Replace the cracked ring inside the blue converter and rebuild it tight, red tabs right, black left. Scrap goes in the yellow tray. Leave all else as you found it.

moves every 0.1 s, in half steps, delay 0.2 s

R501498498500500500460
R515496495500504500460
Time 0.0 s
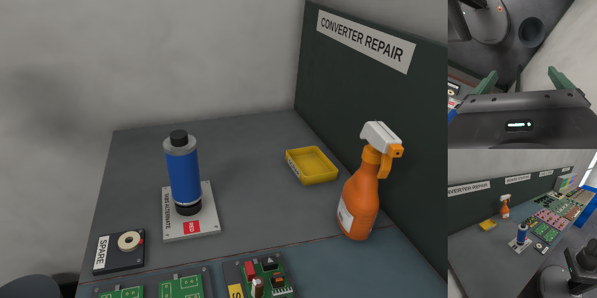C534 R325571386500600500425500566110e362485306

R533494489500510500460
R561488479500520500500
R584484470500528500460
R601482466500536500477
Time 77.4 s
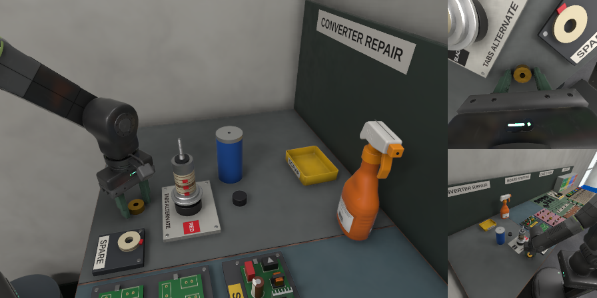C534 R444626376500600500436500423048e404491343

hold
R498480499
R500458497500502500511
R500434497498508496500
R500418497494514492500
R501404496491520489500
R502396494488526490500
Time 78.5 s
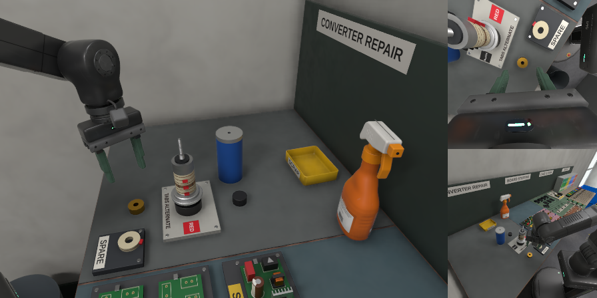C534 R445594375509599489420500440059e389484323

R566422494481532491500
R582438494481530491500
R595454495481530494500
R595472495483528496500
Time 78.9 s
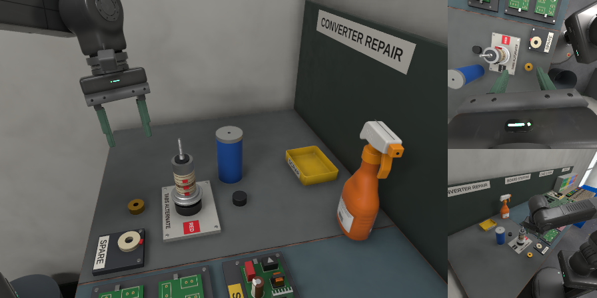C534 R456575374512596474408500460059e393485327

R576512495485524495500
R549548495488518495500
R522564496493510496500
R505566497
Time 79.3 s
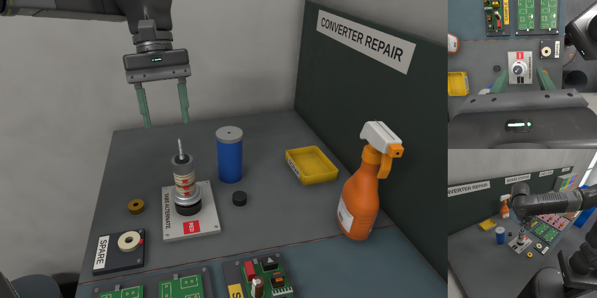C534 R472571373509592462403500477059e403489336

R498564499
R498564499500500500500
R498564499
R498562499
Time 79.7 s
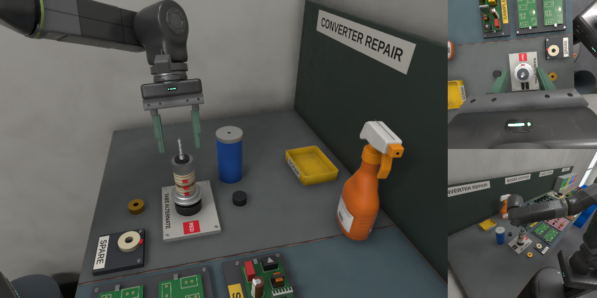C534 R475587373508590458402500481059e409493343

R498552499
R498540499
R497522497
hold
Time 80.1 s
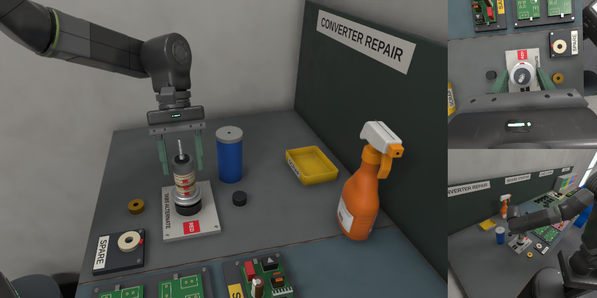C534 R475598373508590458402500482059e412495347

R498498499
hold
R498498499500500500476
hold
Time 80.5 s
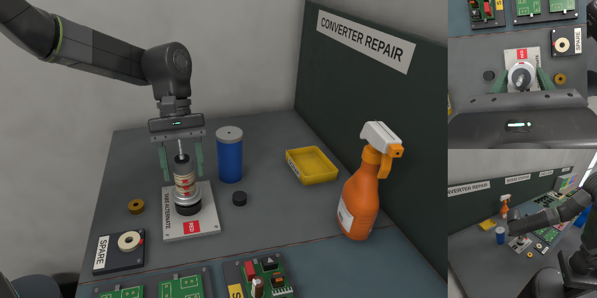C534 R475601373508590458402500482059e413496348

hold
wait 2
R498500499
hold
hold
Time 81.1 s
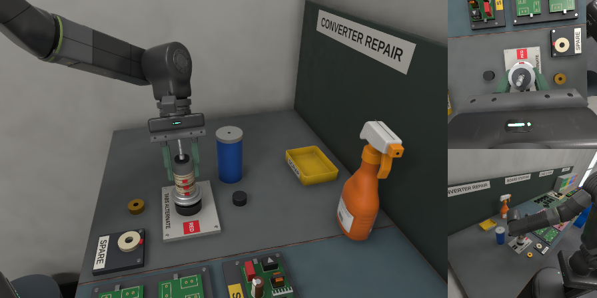C534 R475601372508590458402500482044e413496348

R498486499
R498470499
R498452499
R498440499
R498436499
R500434500
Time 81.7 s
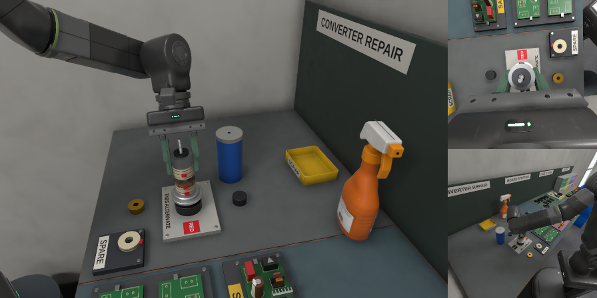C534 R475595373508591458402500481044e410494345

R498436499
R498436499
R498436499
R496438502
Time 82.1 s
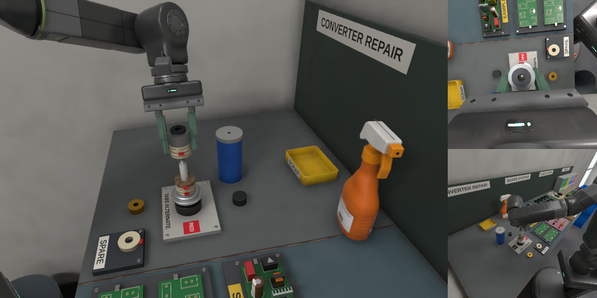C534 R475583373508591458402500482044e408492341

R485450514
R476468527
R470496538
R466522539
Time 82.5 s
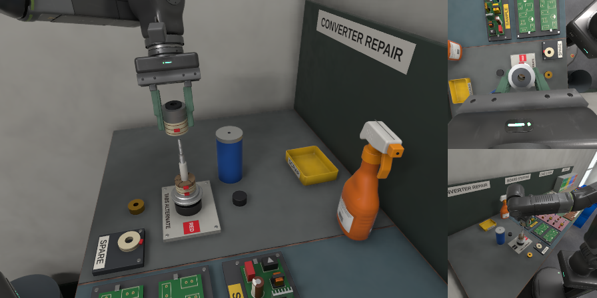C534 R473570375508591458402500481044e404490339

R466536539
R466538539
R466536539
R467536538
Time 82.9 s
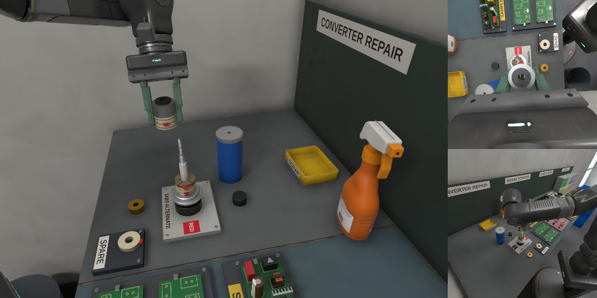C534 R467574382508590458402500481044e404491343

R469538536
R468542533
R471546533
R475548529
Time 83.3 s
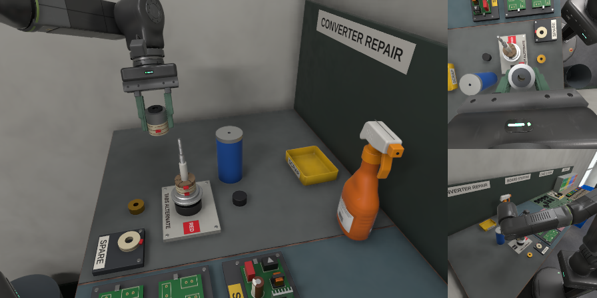C534 R461583391508590458402500481044e403494349

R479552524
R481556518
R487558512
R491560508
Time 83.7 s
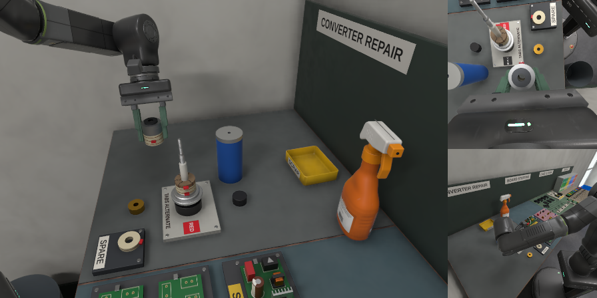C534 R455596398508590458402500481044e403498358

R495560506
R497560500
R498560499
R498556499
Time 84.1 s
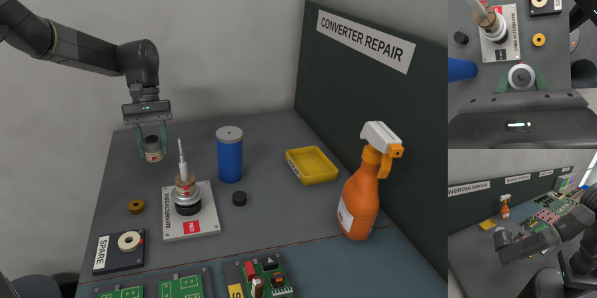C534 R453608400508590458402500482044e405502363

R498542499
R500526497
R500512497
hold
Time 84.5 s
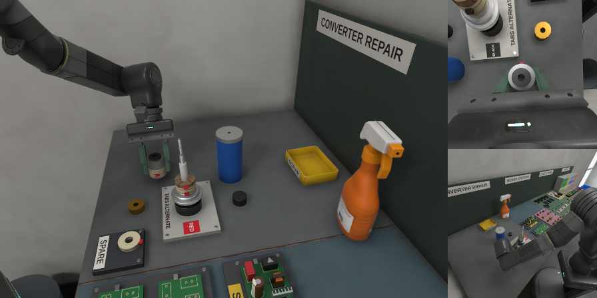C534 R453620401508590458402500481044e407507369

hold
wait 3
R501496498
hold
hold
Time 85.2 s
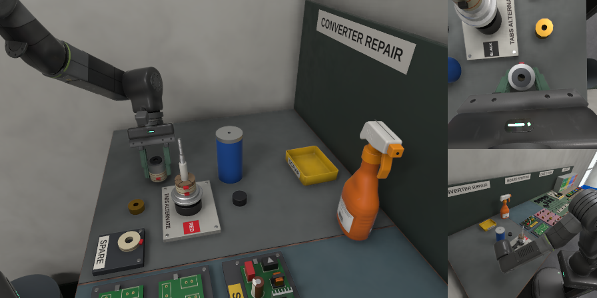C534 R453622400508590458402500482044e407507370

hold
R498502499
R498508499
R500510497
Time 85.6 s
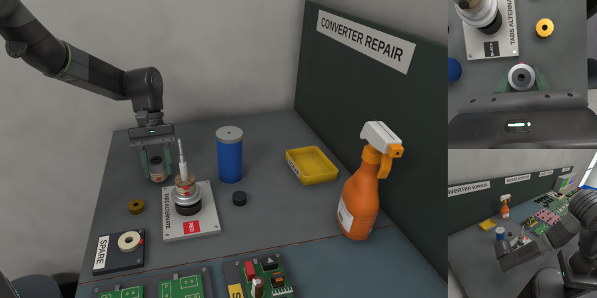C534 R453622400508590458402500482044e408508370

R500508497
R500504497
hold
hold
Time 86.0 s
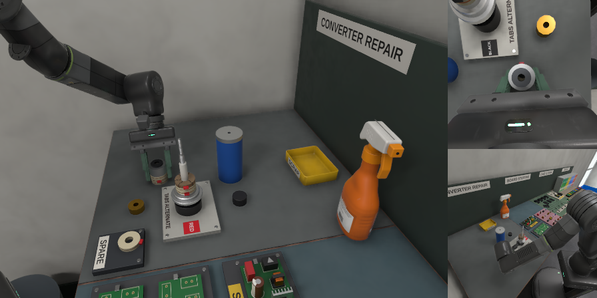C534 R453625400508590458402500482044e408509371

R498498499500500500512
hold
hold
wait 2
R500500497
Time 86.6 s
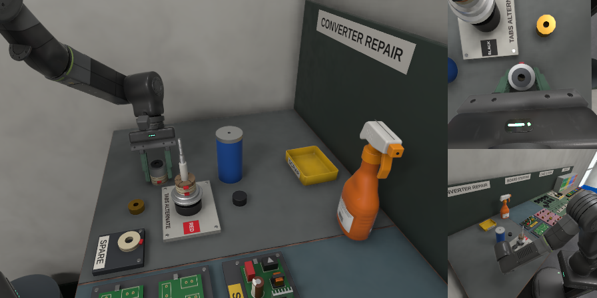C534 R453625400508590458402500482055e408509371

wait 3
R500480497
R500458497
R498440499
R500432497500500500504
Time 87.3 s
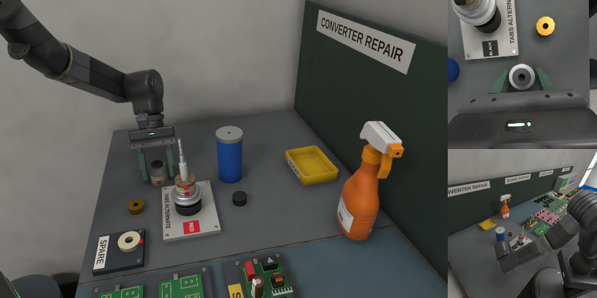C534 R453622400508590458402500481056e408508370

R502422494
R508414488
R518410473
R532412457
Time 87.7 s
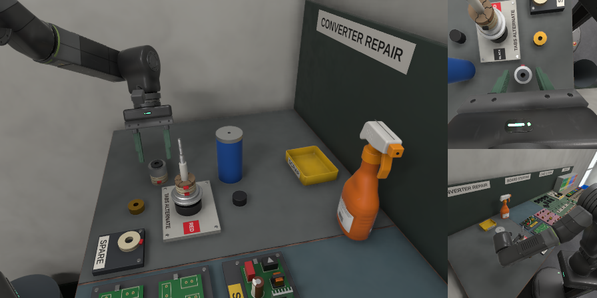C534 R454607400508590458402500481059e405502364

R543418444
R547422440
R547424437
R547426437
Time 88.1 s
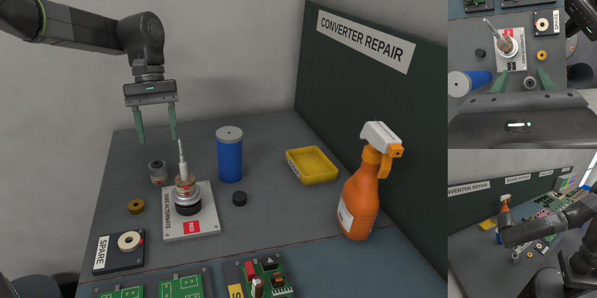C534 R461589391508591458402500482060e404496352

R548430436
R548442438
R534492455
R515544476
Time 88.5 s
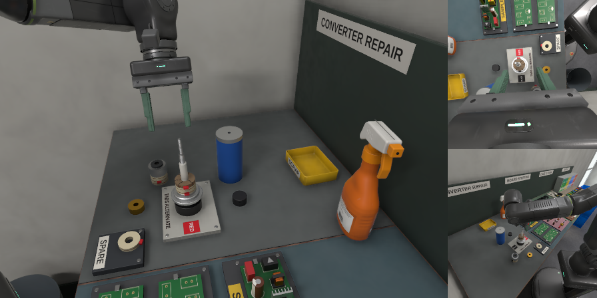C534 R472573377508591458402500481060e405491342

R505566491
R500566497
R498564499
R498564499
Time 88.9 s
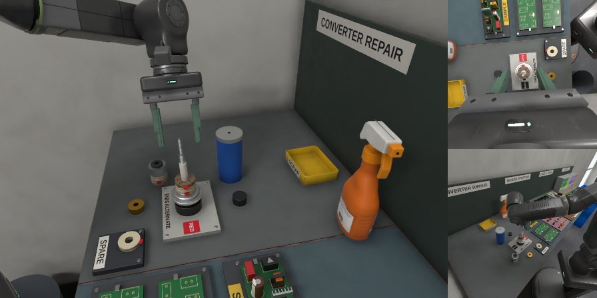C534 R475584373508590458402500482060e408492342

R498564499
R498562499
R497552497
R497542497
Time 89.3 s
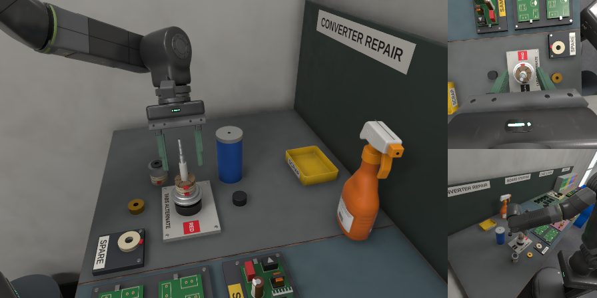C534 R475596373508590458402500482060e411494346

R498522499
hold
hold
hold
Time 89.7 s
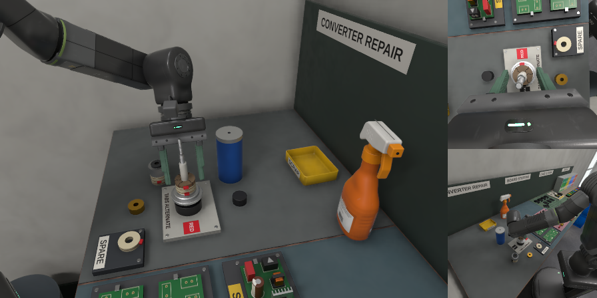C534 R475604372508590458402500482060e414497349

R498500499500500500476
hold
hold
hold
hold
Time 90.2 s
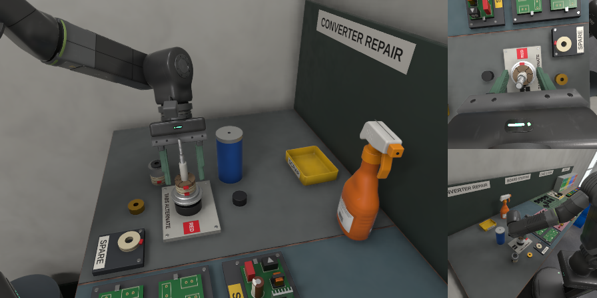C534 R475604372508590458402500482060e414497349

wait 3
R498498499500500500490
hold
hold
R498480499
R498458499
R498442499
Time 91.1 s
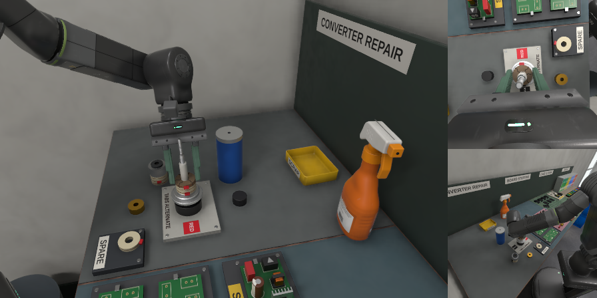C534 R475603372508590458402500482043e414497349

R498436499
R498432499
R498432499
R498432499
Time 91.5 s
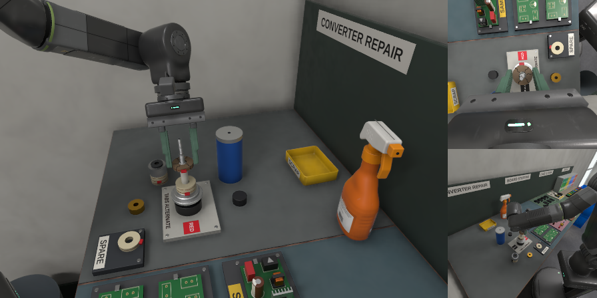C534 R475591373508590458402500481043e410494345

R500432497500498500500
R506428500500492500500
R515430505500482500500
R545460518500470500500
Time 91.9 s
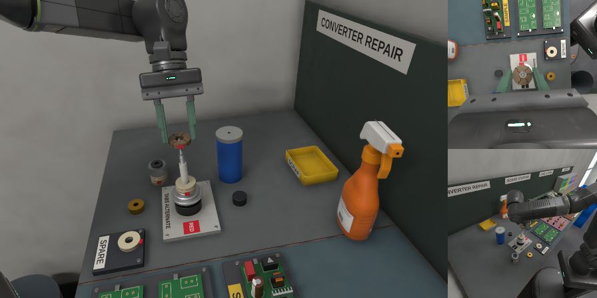C534 R476576373508590458402500480043e407491340

R579496531500462500500
R596526538500456500500
R598540540501452498500
R595544540500448497500
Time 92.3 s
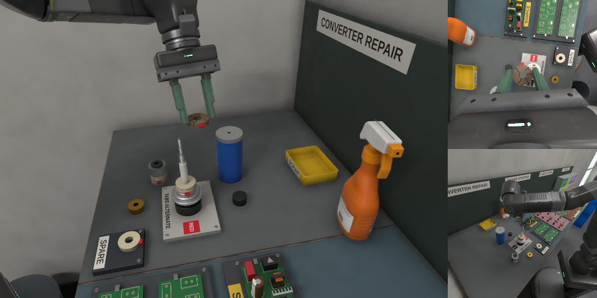C534 R488570378517591461409499458043e409492342

R594546539501446498500
R594546539501446498500
R595544540501446498500
R594544542501444498500
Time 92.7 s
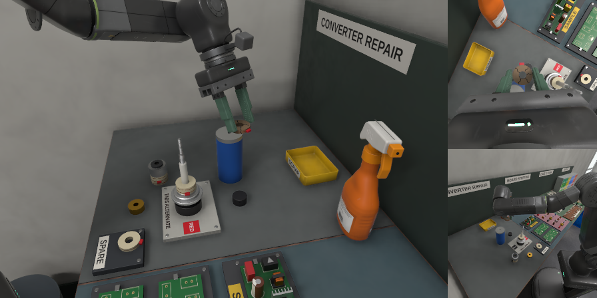C534 R509580387531591471432499427043e420500349

R592546543501444498500
R591546542501446498500
R591544542501448498500
R591544542501450498500
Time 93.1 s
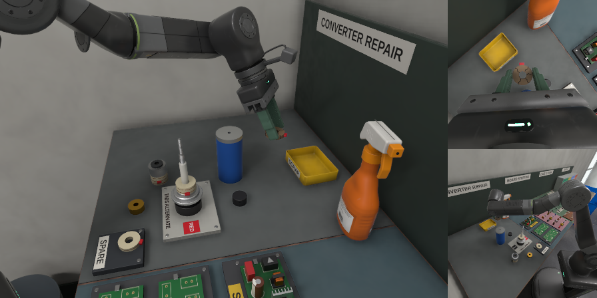C534 R529590396540591485467499406043e431509355

R588546542501452498500
R576556537501454498500
R559566530501460498500
R534560519503470500500
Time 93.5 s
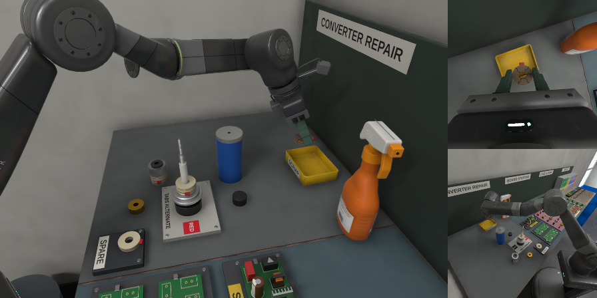C534 R550602406542591502507499400043e447526361

R512544508503482500500
R500522500501492498500
hold
hold
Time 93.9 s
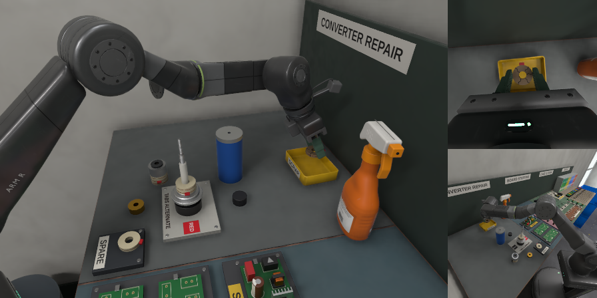C534 R555612408542591509522500402043e452532362

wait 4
R496498502
hold
hold
hold
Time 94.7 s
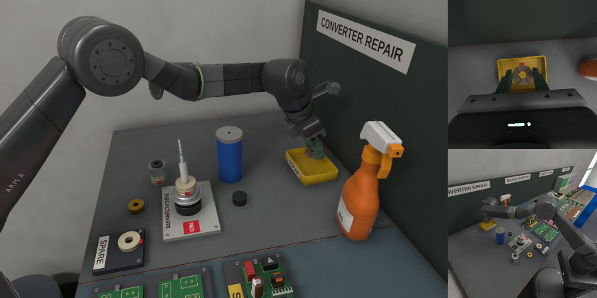C534 R555613409542590509522500402043e452533362

R502504501
R503512503
R503522503500498500500
R502526501
R500532500
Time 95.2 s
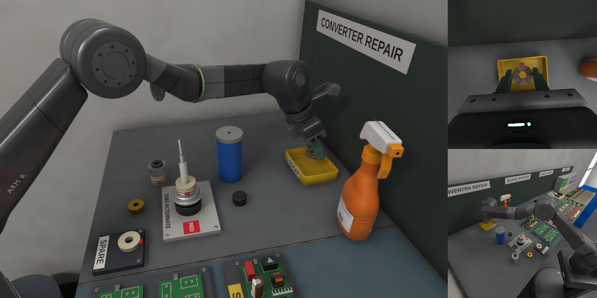C534 R556614409542590509522500402043e453534362

R497534500
R497528500
R497518500
hold
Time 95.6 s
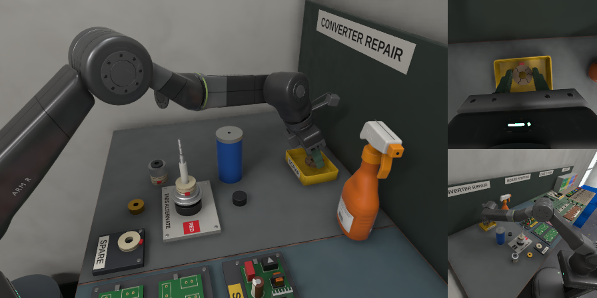C534 R556621409542590510523500403043e454537363

hold
hold
hold
R498498499500500500510
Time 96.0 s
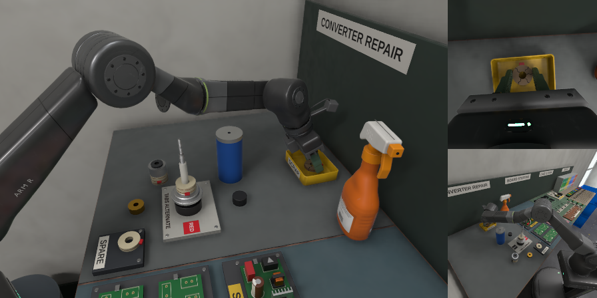C534 R556624409542590510523500403043e455538364

R498498499500500500507
hold
hold
hold
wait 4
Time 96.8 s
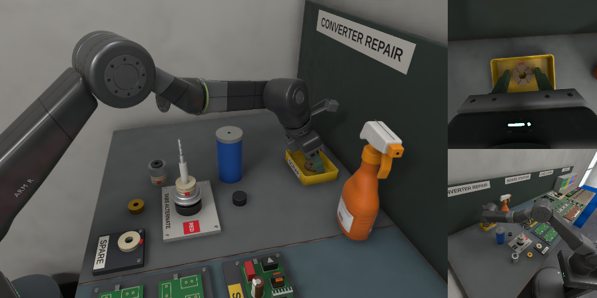C534 R556624409541590510523500403053e455538364

hold
hold
R497478500
R497456500500500500510
R496436499
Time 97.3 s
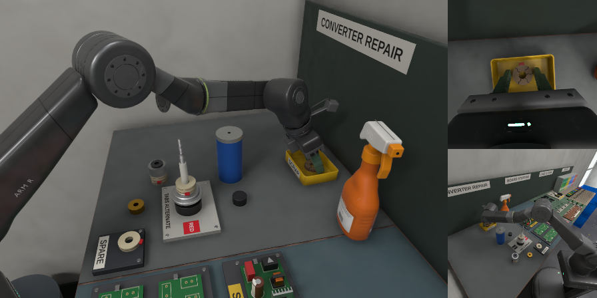C534 R556624409541590510523500403050e455538364

R495426496500502500500
R491408495500506500500
R481400489500508500500
R459404477500508500500
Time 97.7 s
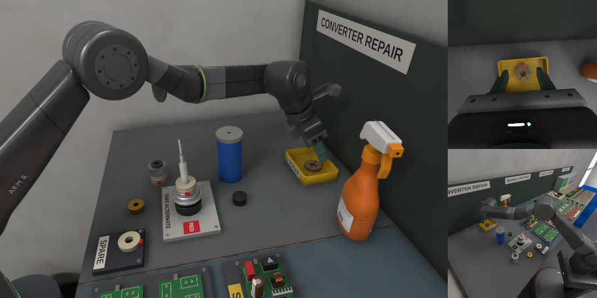C534 R556612409542590510522500403060e453534362

R438418465500508500500
R422440456500510500500
R411460450500510500500
R405472447500510500500
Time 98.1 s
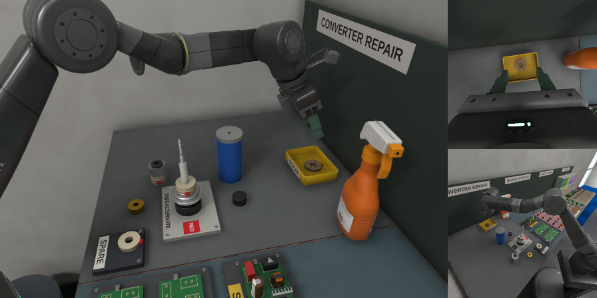C534 R548592405542590507516500401060e444520357

R404474449499510502500
R404476449499510502500
R405476447500510500500
R404476446500510500500
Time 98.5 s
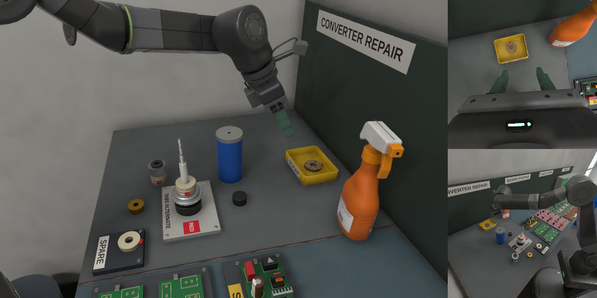C534 R529585394543590504509500400060e428503347

R404474446499510502500
R405476447499512502500
R405476447499512502500
R405476444499510502500
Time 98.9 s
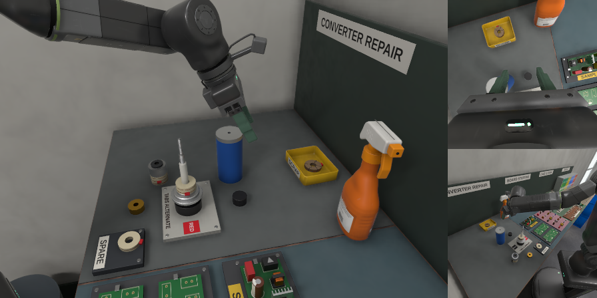C534 R508580382543590501502501400060e412491336

R405474444500510500500
R405474447500512500500
R404476449499510502500
R405476447499510502500
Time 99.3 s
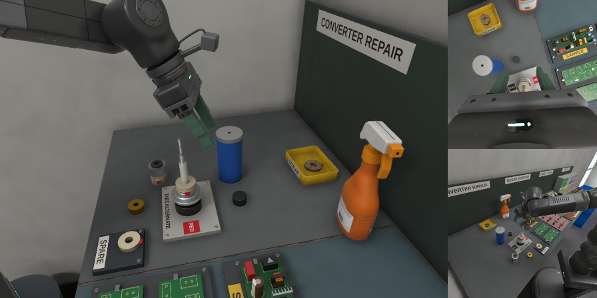C534 R488575371543590497493500400060e396484322

R405476447499510502500
R405482447500512503500
R409496450502512501500
R422530456500510500500
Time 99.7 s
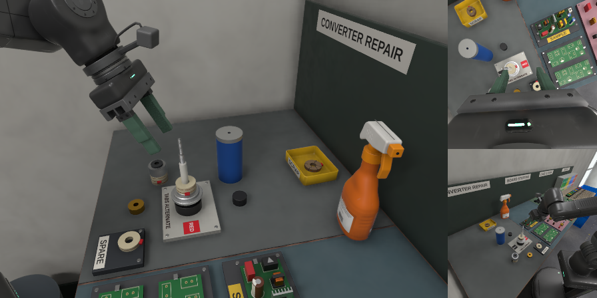C534 R467570359543590494486500401060e380482306

R438564465499510502500
R465590480499510502500
R487604494499508502500
R497610500499508502500
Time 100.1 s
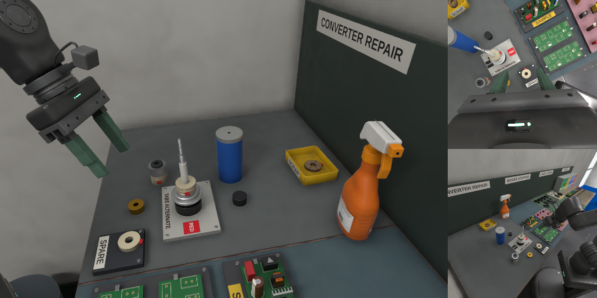C534 R450576350542590491478500403060e372483293

R500608500502508501500
R500604500502508501500
R500598500500508500500
R500578500500506500500
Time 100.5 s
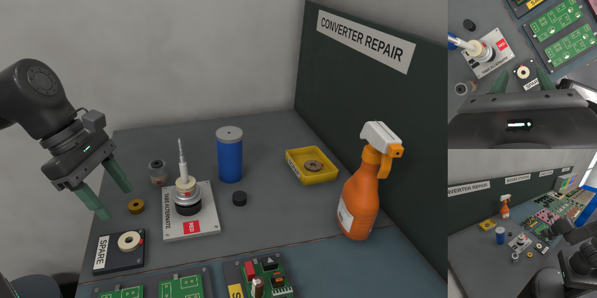C534 R449599349541590488471500404060e381482308

R498552499
R498524499
hold
hold
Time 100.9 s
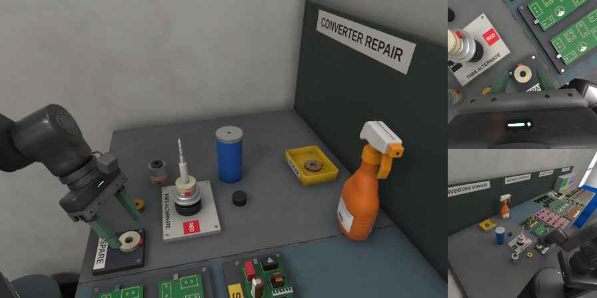C534 R449616349540590486467500406060e392484325

hold
hold
hold
hold
hold
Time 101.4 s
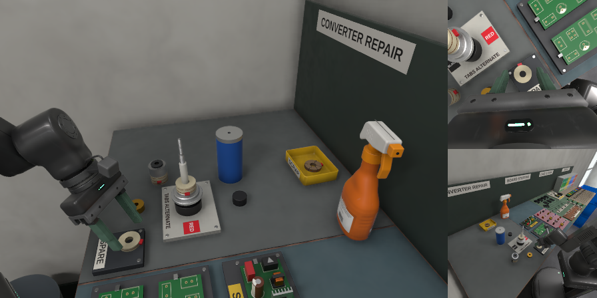C534 R449617349540590486467500405060e393485326

hold
R501502498
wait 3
R500512500
R500522500
R501524498
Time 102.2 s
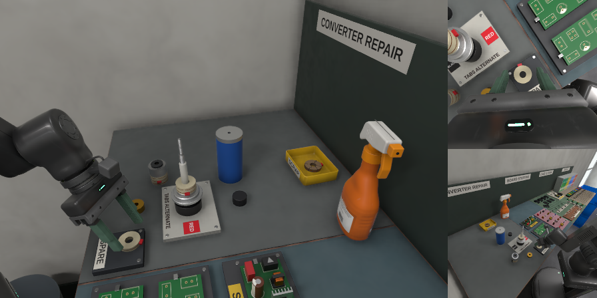C534 R449617349540590486467500405060e394485327

R500520500
R498512499
hold
hold
